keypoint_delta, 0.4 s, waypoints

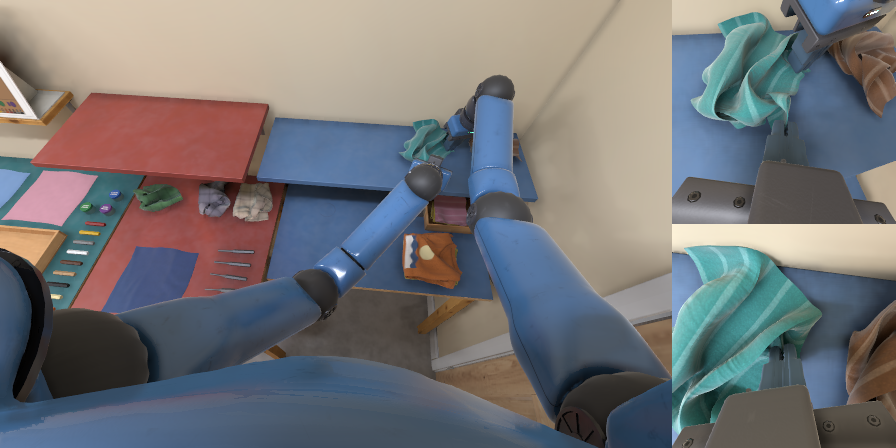R 342 608 643, -6 96 29, 98 0 21, 3. L 270 598 538, 40 59 71, 87 -1 -48, 2. Base. Camera 1755, 0 86 52, 100 0 0

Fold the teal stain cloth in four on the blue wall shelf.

R499501499505499501496499499 L499498501496500501503499497 B500500500
